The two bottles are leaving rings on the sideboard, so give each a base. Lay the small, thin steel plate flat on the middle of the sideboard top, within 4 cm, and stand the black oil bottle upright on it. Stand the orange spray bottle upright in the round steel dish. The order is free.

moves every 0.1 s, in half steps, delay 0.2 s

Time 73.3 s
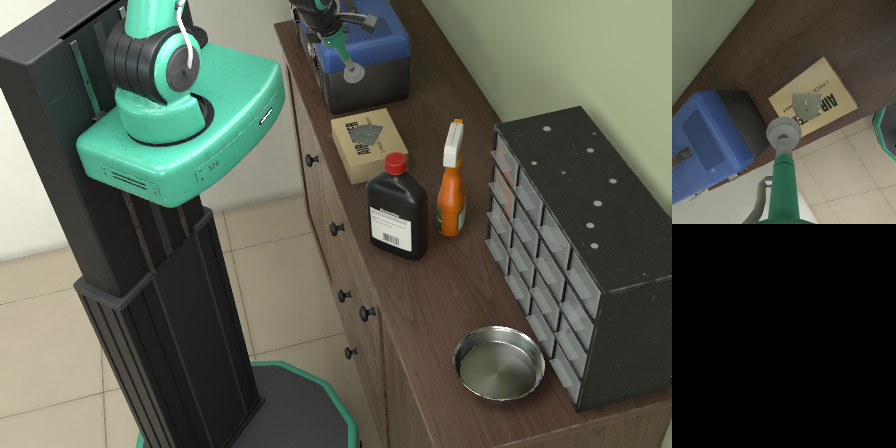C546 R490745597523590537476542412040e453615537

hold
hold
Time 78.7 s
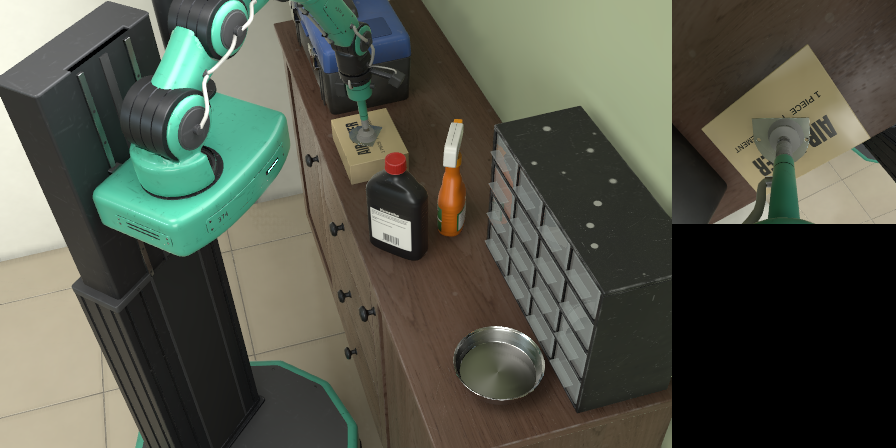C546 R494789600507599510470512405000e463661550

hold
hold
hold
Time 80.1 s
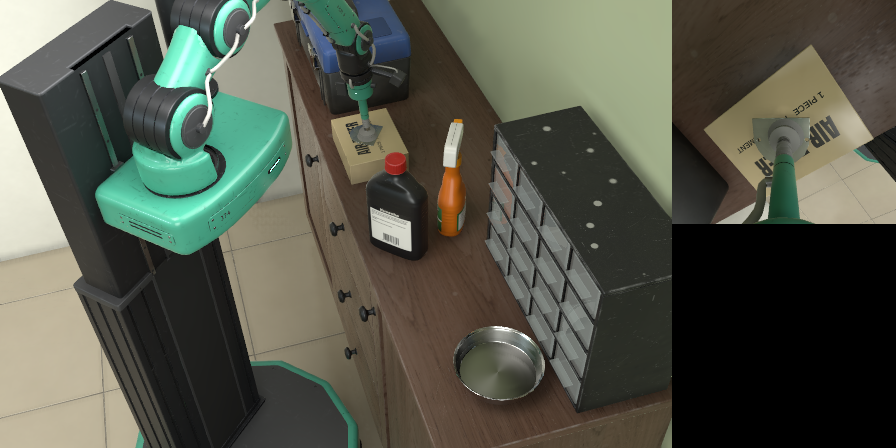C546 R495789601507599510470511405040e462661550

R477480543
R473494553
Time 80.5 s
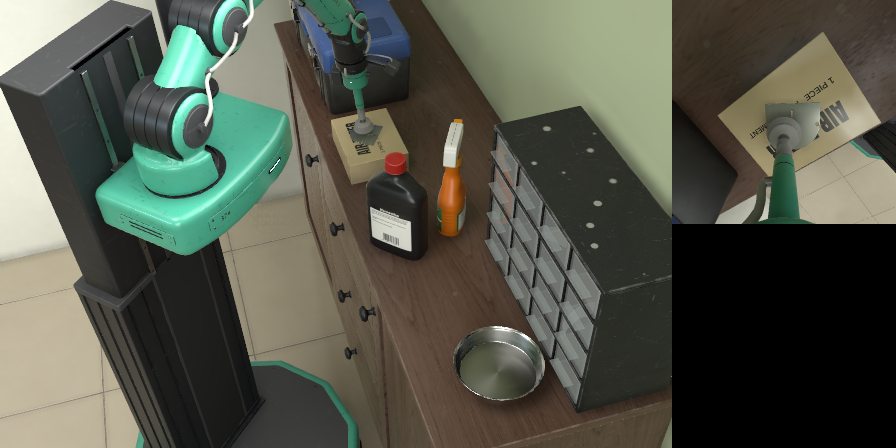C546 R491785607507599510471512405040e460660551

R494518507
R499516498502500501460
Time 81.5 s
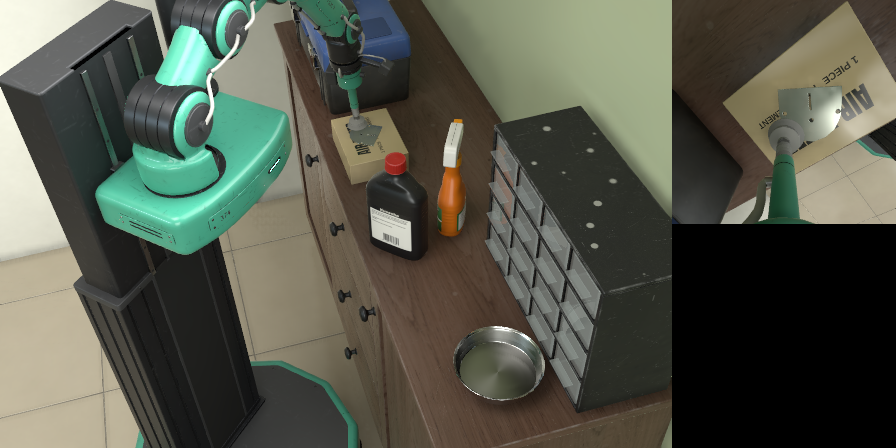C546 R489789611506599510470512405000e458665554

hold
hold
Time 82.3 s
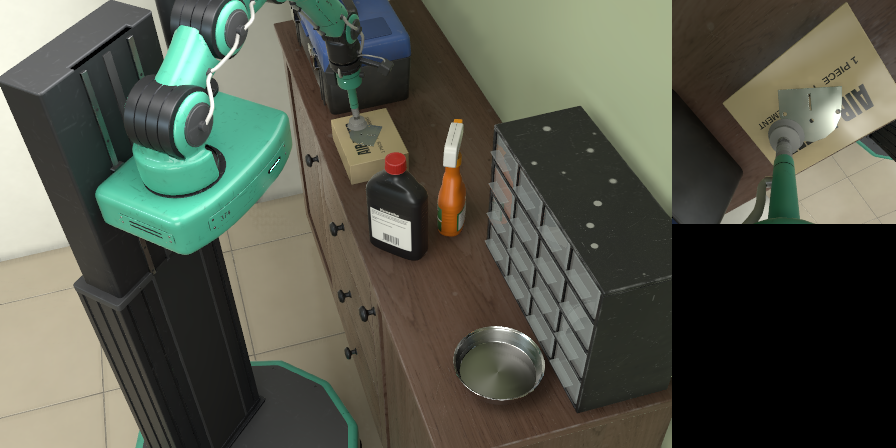C546 R489789611507599510471512405040e458665554

R521476454
R526490443
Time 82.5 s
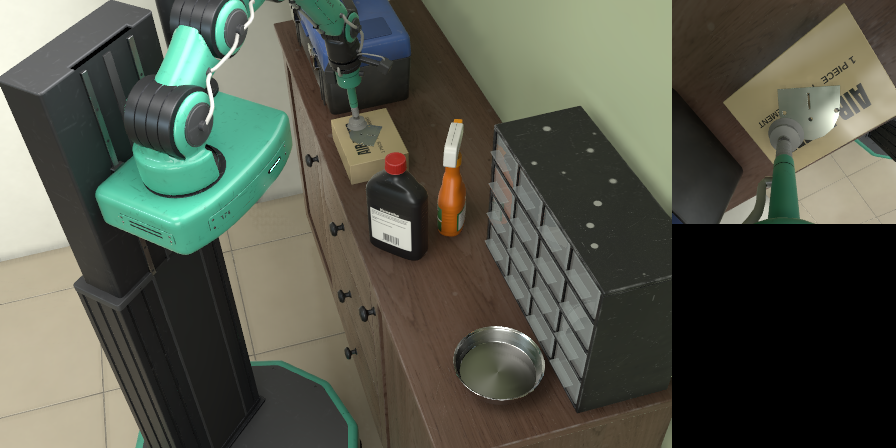C546 R489788611507599510471512405040e458664554

R521504454
R512514472499500502500
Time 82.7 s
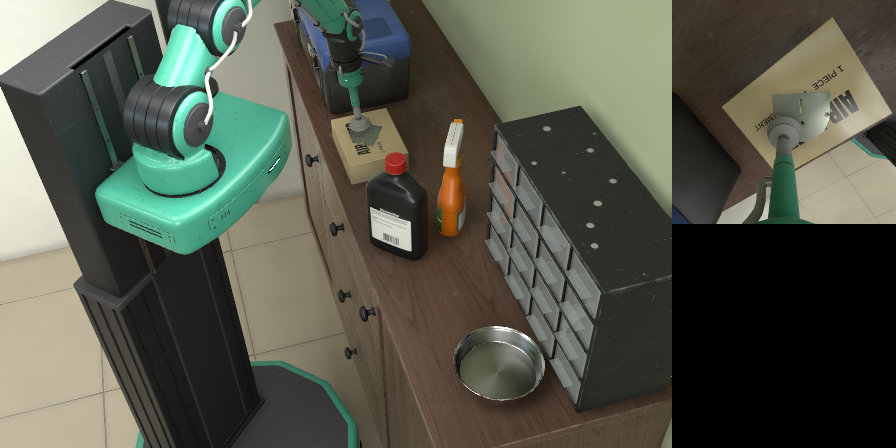C546 R491785607507599510471512405040e459660551

R503518488
R499516498500500500460
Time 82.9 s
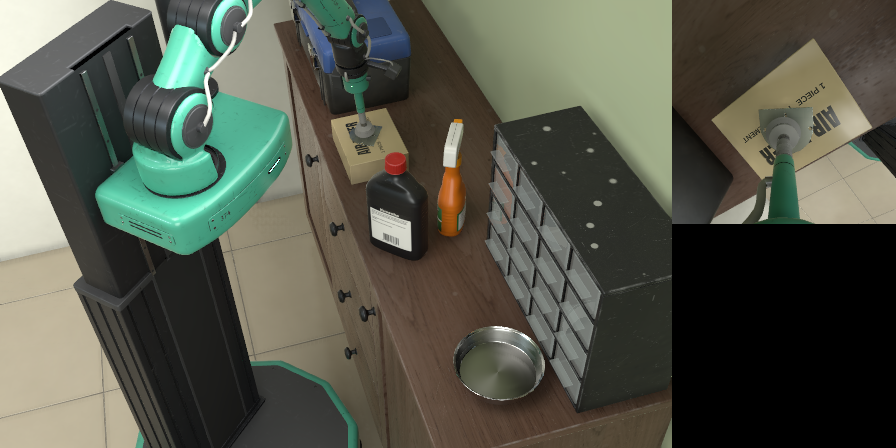C546 R493786601507599511471512405040e461658549

R499510498
R499504496
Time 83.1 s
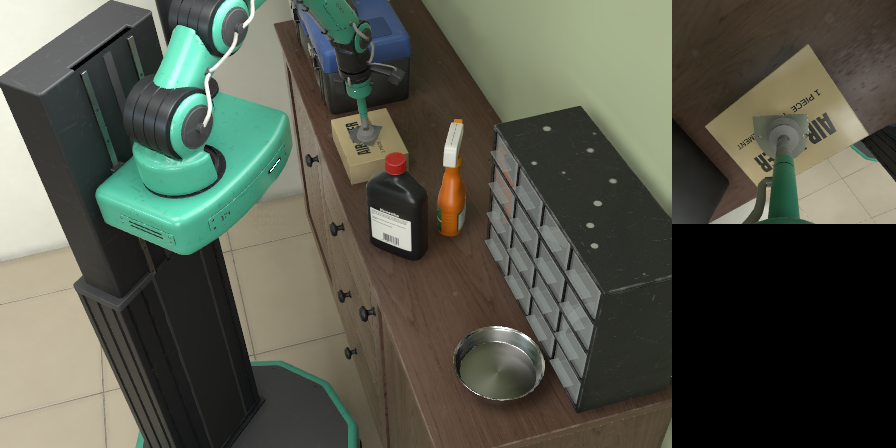C546 R494788600507599510470512405040e462659549

hold
hold
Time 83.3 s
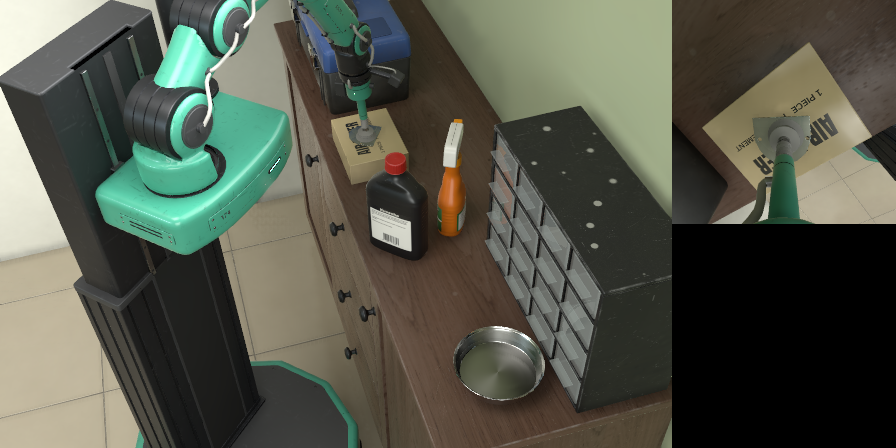C546 R494789600507599510470512405040e462660549

hold
hold
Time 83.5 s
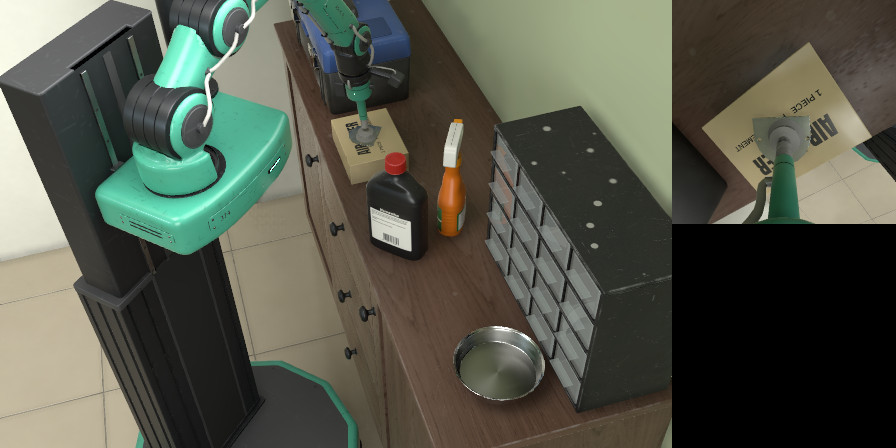C546 R494789600507599510470512405000e462660549

hold
hold
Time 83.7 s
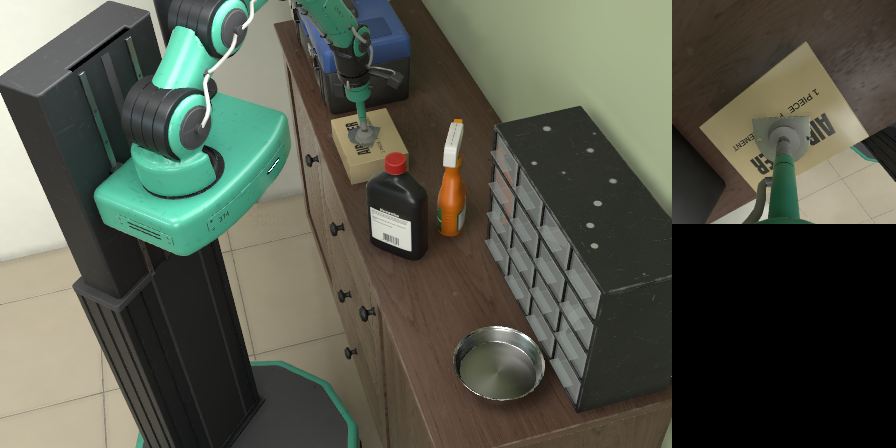C546 R493789600507599510470512405000e462661550

hold
hold
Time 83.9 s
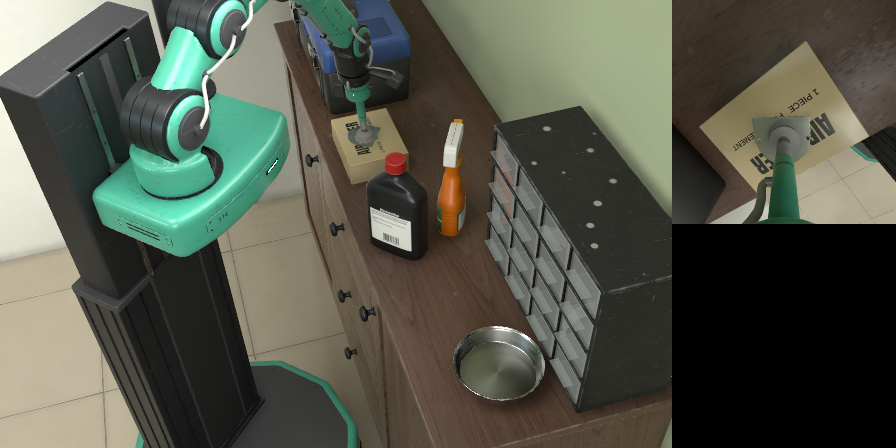C546 R493789600507599511471512405000e462661549

R510486501
R523472500498504499500
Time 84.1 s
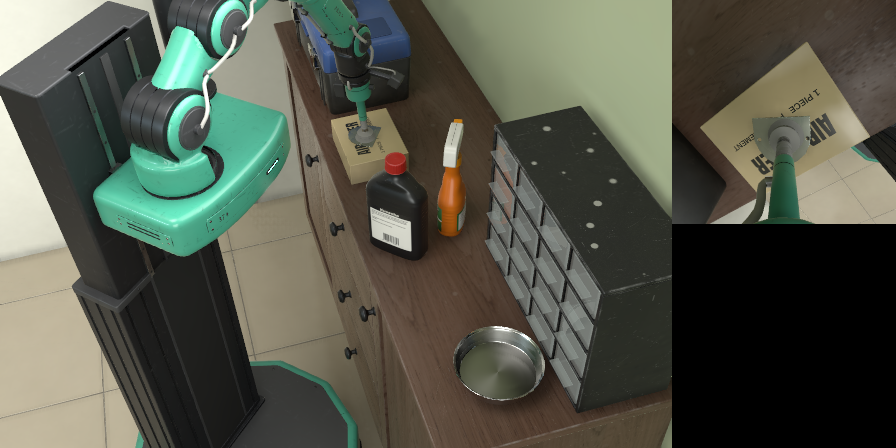C546 R494789600507599511470512405000e462661550

R546470498498508499500
R567480498500512500500
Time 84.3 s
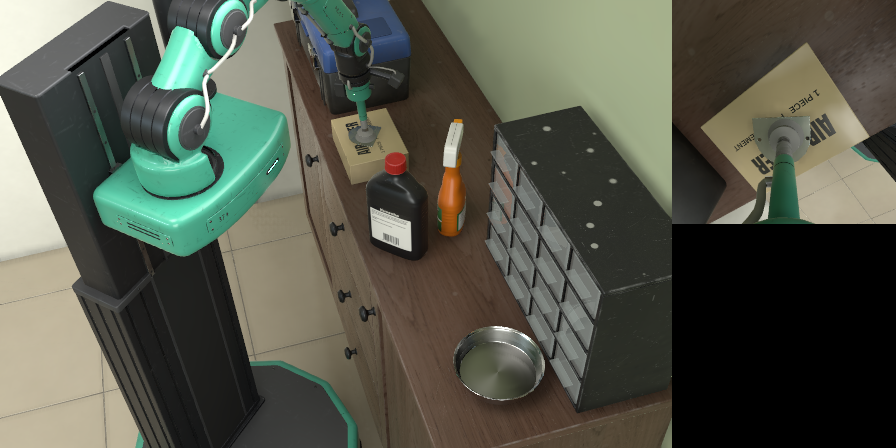C546 R494788600507599511471512405000e462660549

R582490496500514500500
R592500497499516498500
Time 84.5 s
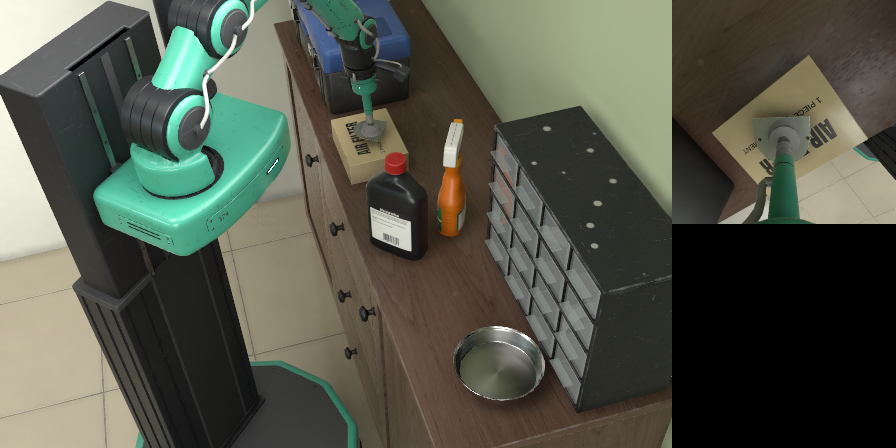C546 R499785600507599510468512406000e464659548

R597508496499516498500
R590516492499514498500
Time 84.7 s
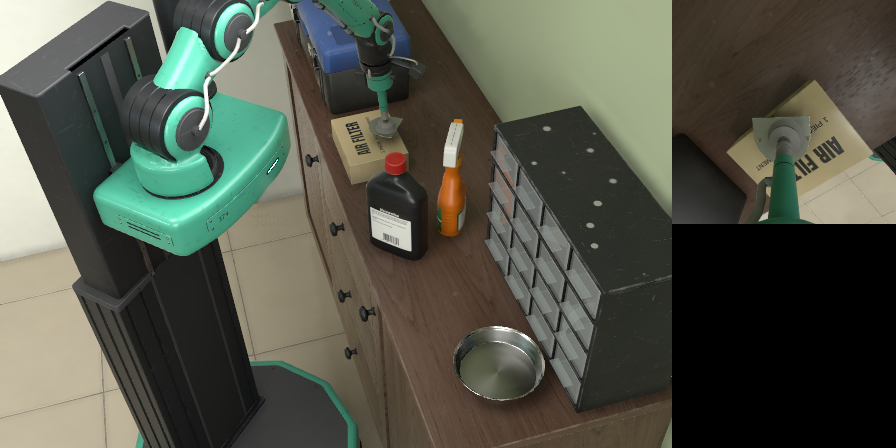C546 R507783600507599510463512408000e468662547

R566536481501512498500
R539556474501508498500
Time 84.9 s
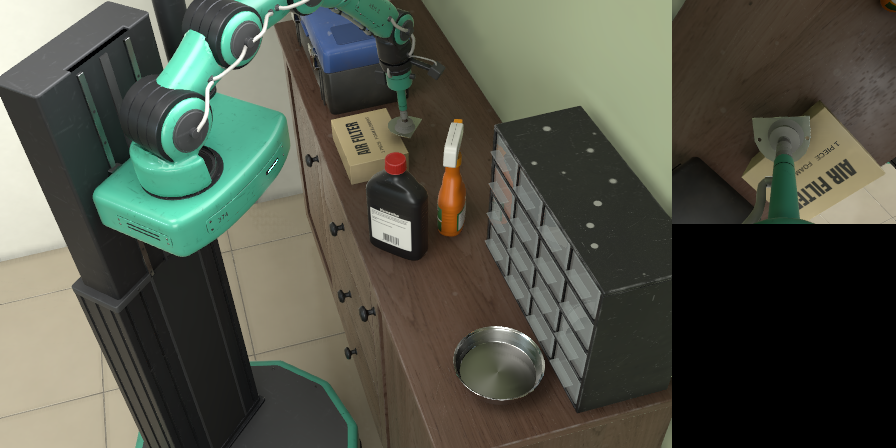C546 R518784599508599509458512410000e473667546

R513562475501504498500
R499558483
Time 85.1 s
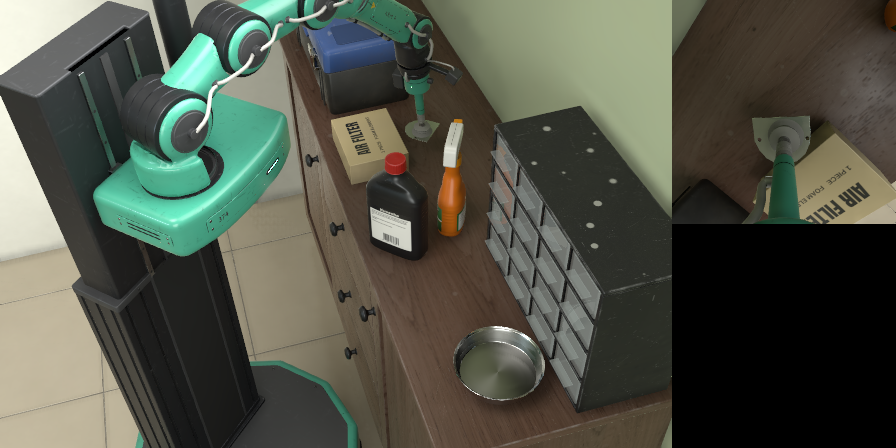C546 R526787597508599509453512412000e477673545

R496546493
R499534498
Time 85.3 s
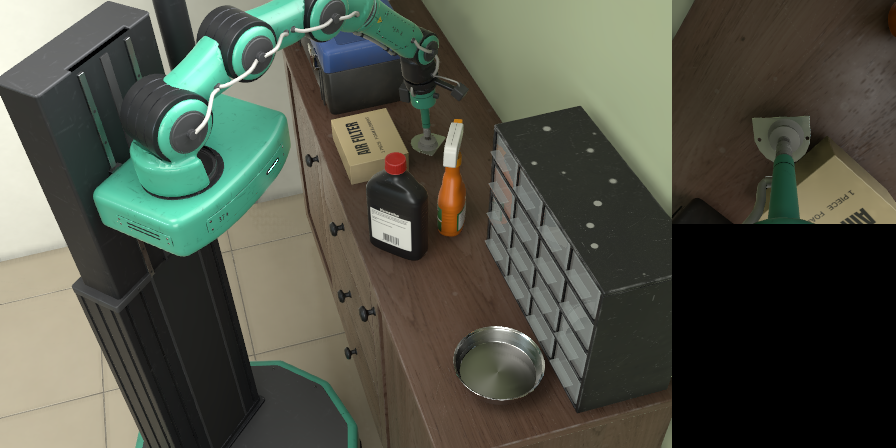C546 R527794594508599509452512413000e478678544

R502520501
R502514501498502499500
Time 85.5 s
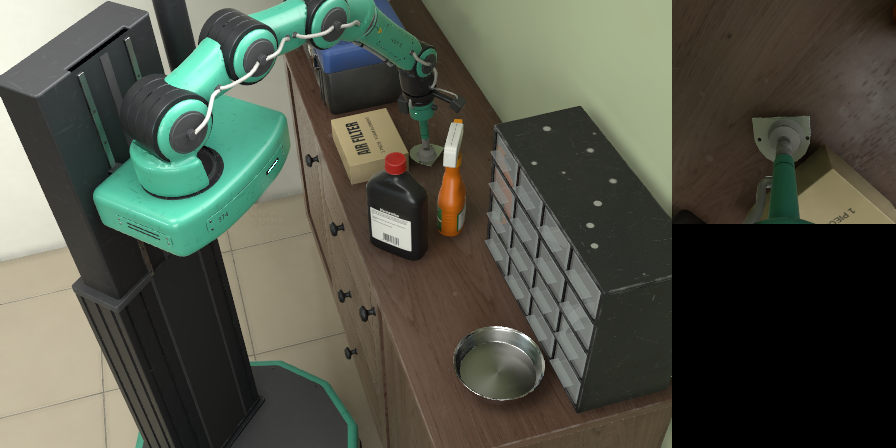C546 R527800593509599509452512413000e478681544

hold
hold
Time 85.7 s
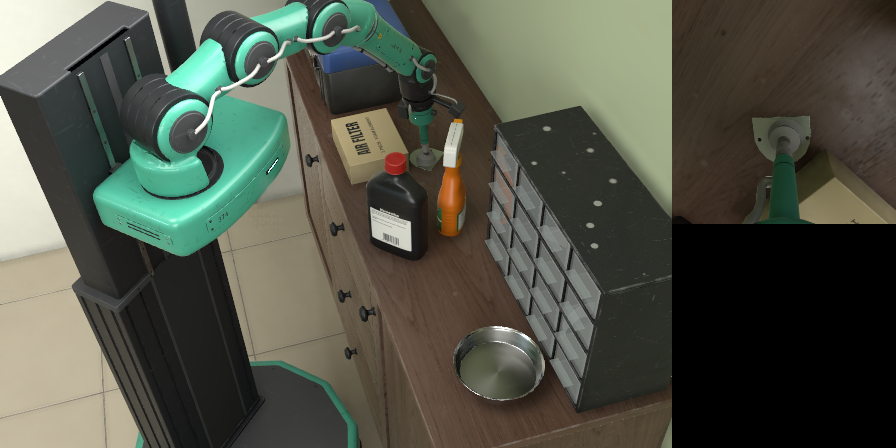C546 R527802593509599509452512413000e479683544

R501506498500500500530
hold
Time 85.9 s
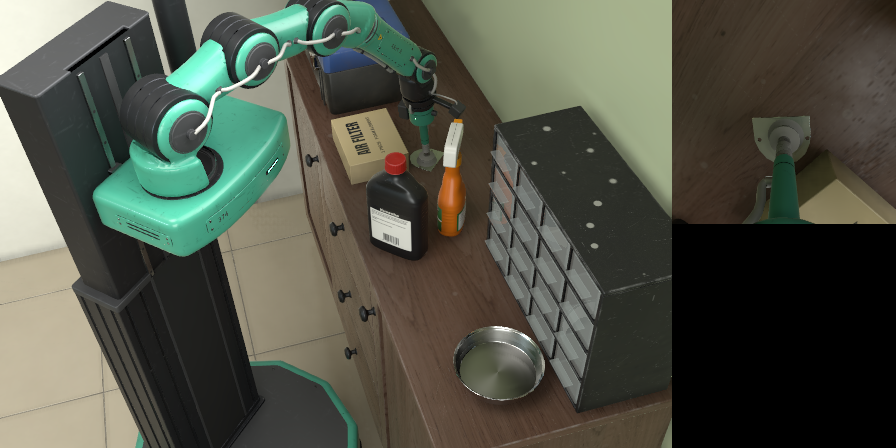C546 R527802593509599509452512413000e479684544

hold
hold
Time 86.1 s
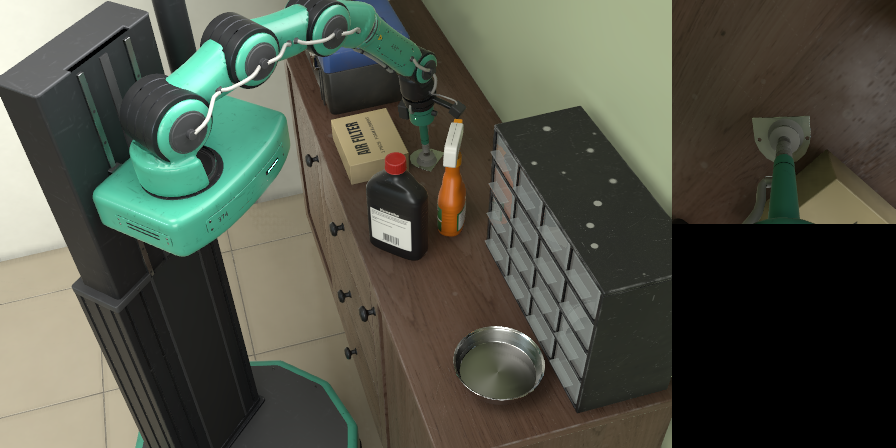C546 R527802593509599509452512413000e479684544

hold
R495496495
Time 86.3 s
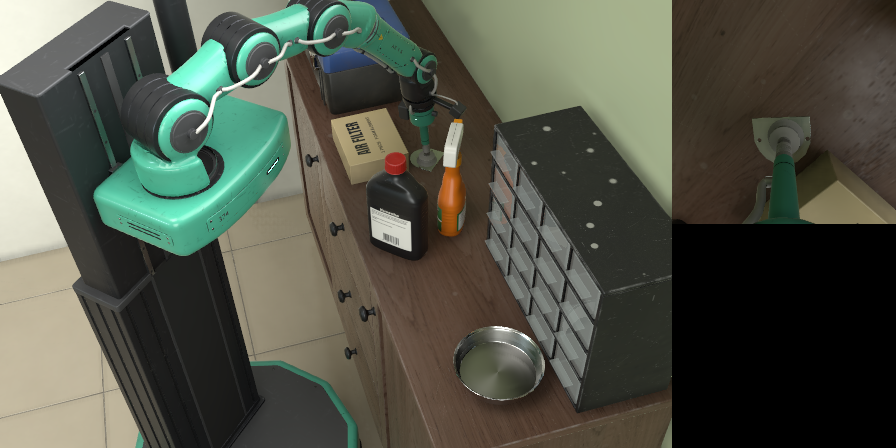C546 R527803594509599509452512413040e478684544

R495494495
R496482493
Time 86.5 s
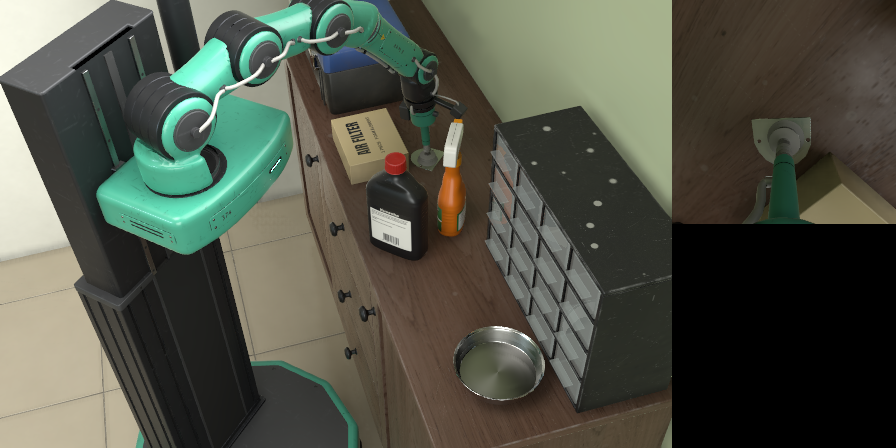C546 R527803594509599509452512413040e478683544

R496462491502498499500
R500438484505498495500
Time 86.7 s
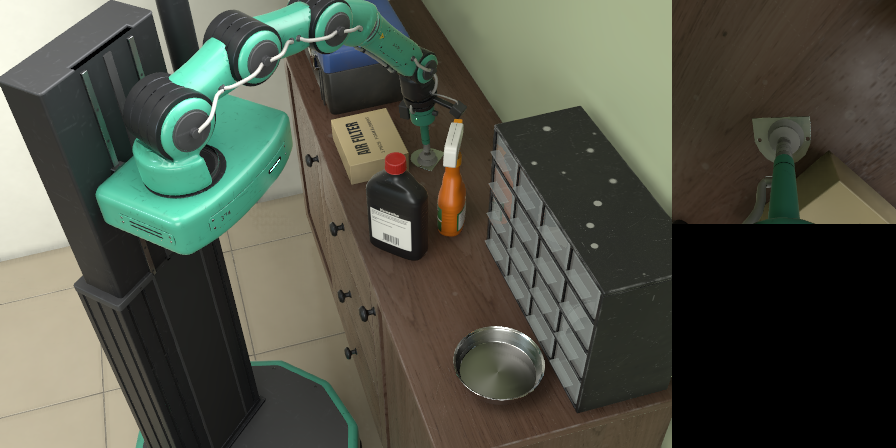C546 R527803594509599509452512413040e478683544

R499422475506498493500
R496412463509498490500
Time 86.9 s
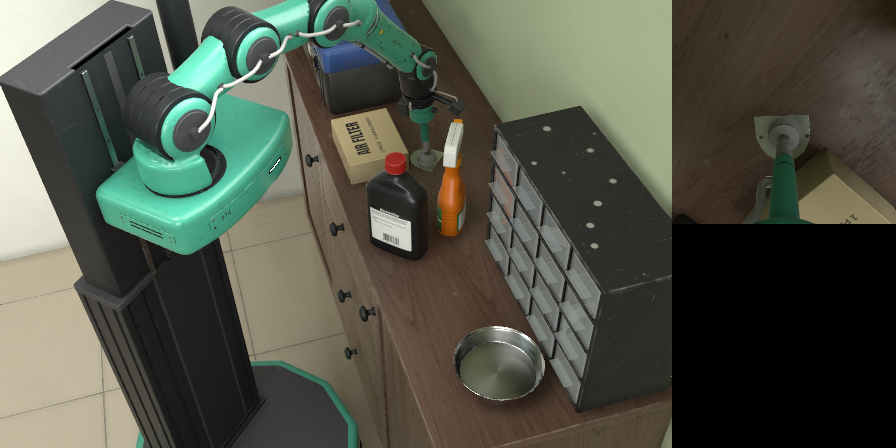C546 R527799593509599509452513413040e478678543

R492408454512500487500
R487410449515502483500
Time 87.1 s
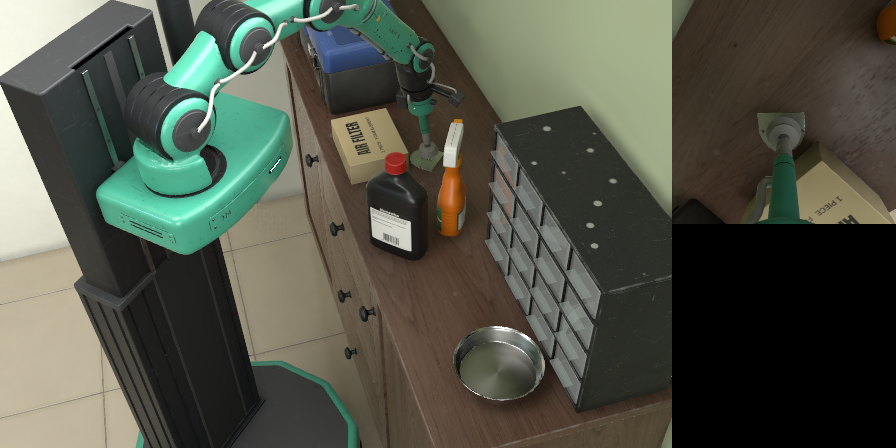C546 R527791590512599512453517413040e477668541

R482412445518506480500
R479416440521508477500
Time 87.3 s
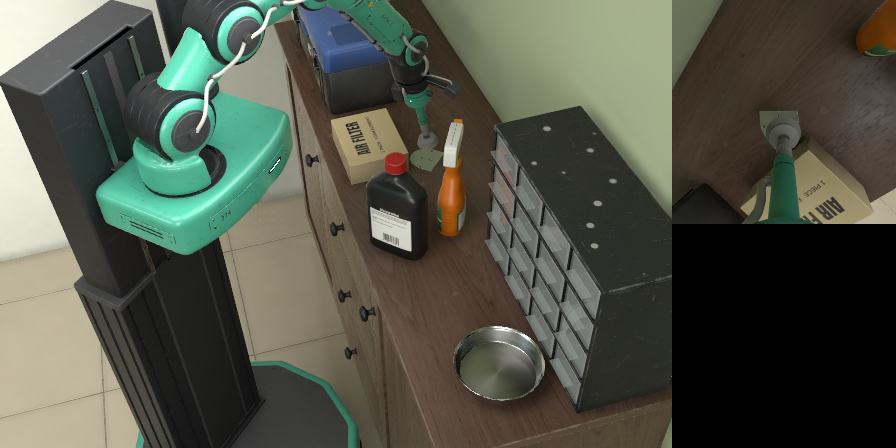C546 R526781585518597517454523414040e474656536

R478420440524508475500
R478424440523510477500
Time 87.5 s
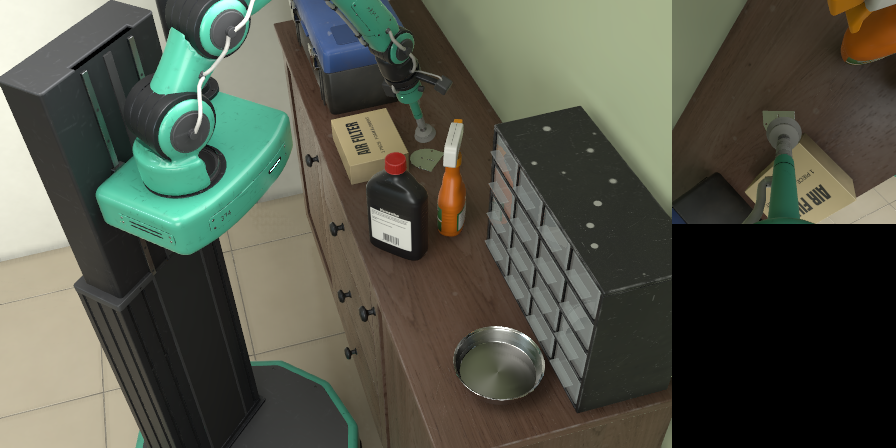C546 R524771579526594523455533417040e470644530

R480428438523510477500
R477430433524508475500
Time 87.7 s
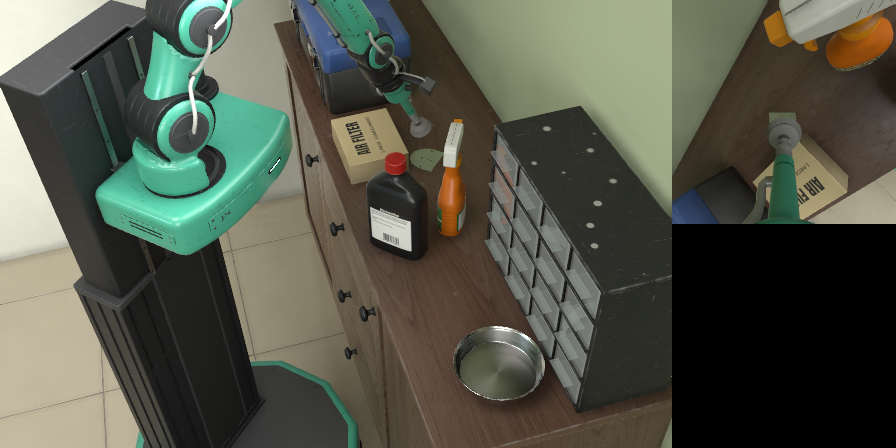C546 R522762572536588531456545422040e464635523

R475432426523504477500
R475438420523502477500e467466439
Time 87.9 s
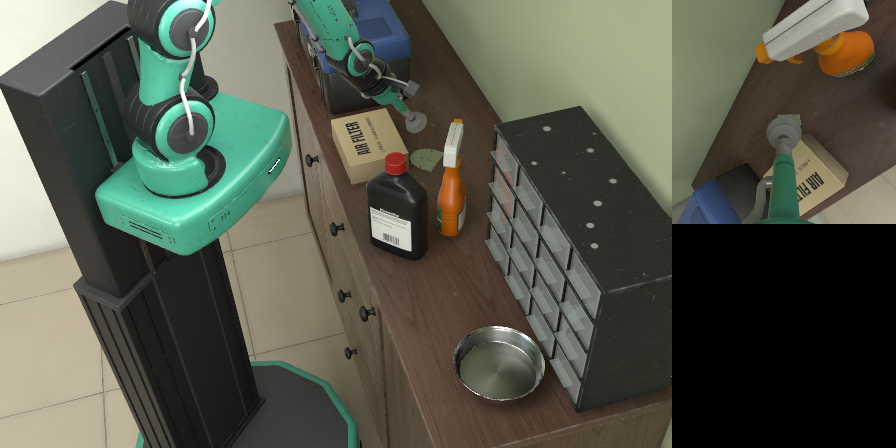C546 R519754566545581537458556429040e458629516

R474446416522498479500
R475454412520494481500
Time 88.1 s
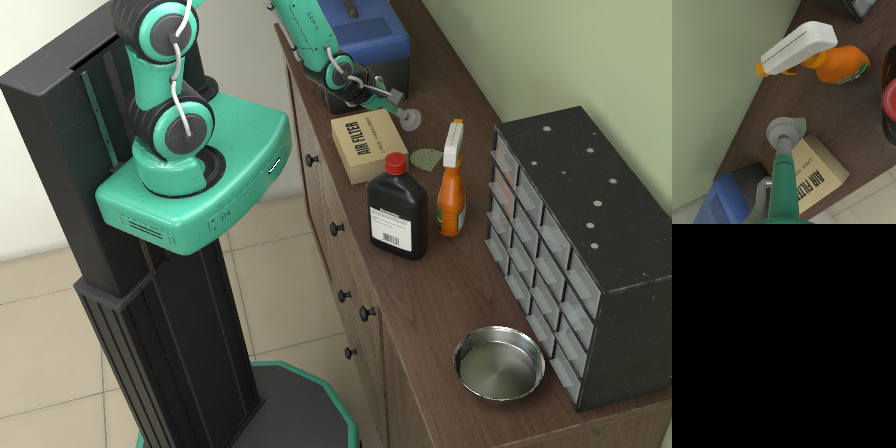C546 R516746558553573543462566435040e452624509

R474462409519490483500
R474476416518488486500
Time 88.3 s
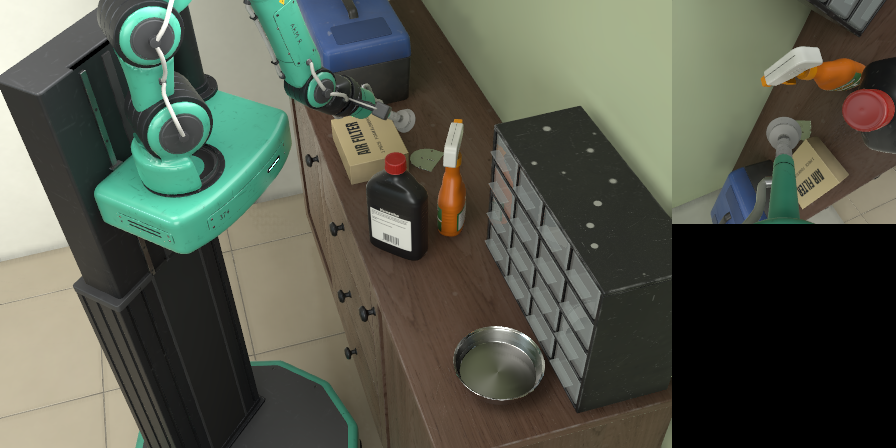C546 R513740548558565549468574440040e450621502

R475488420516488488500
R477508427516486488500
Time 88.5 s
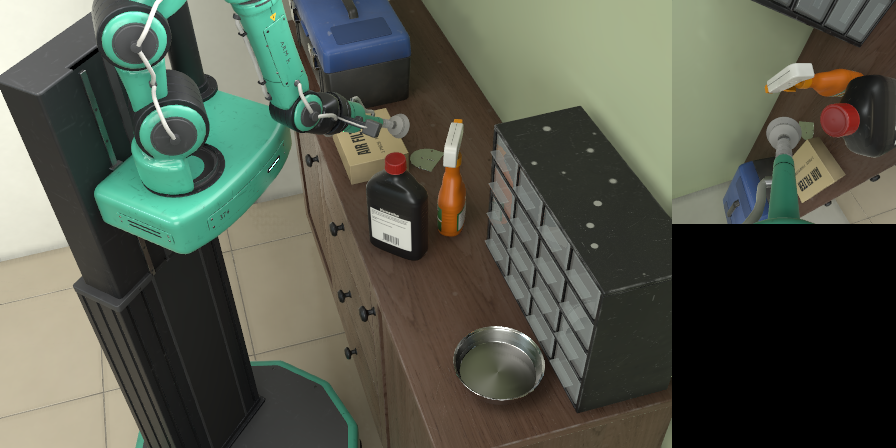C546 R510736538561557555476580445040e448620495

R477532433519484483500
R476554443522486479500e592614374
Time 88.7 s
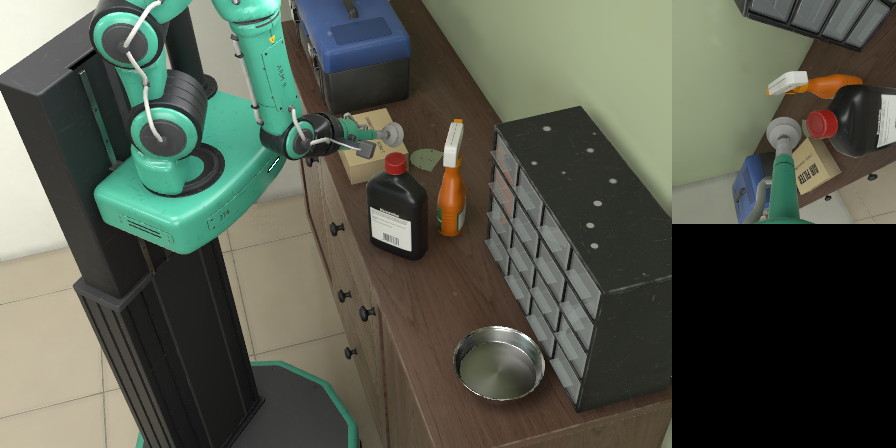C546 R507734530560551561482584449040e451622488

R477570456524488480500
R482578468524488480500
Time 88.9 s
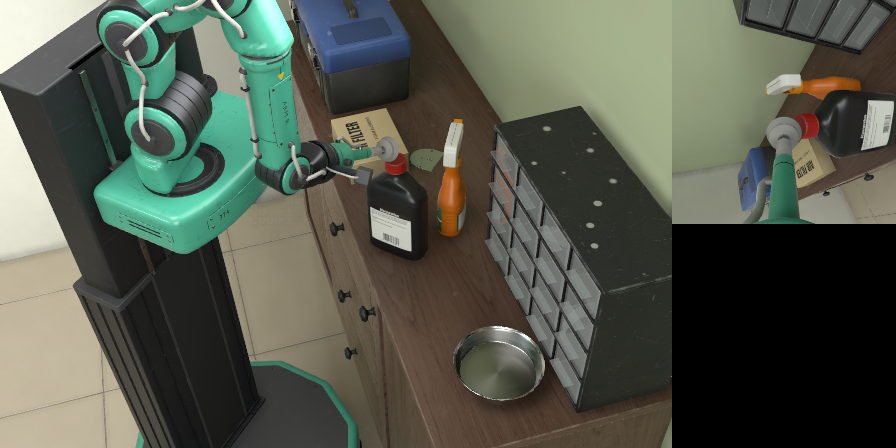C546 R505738523559542568490588454040e460629477

R483582481522490481500
R482586489519490483500
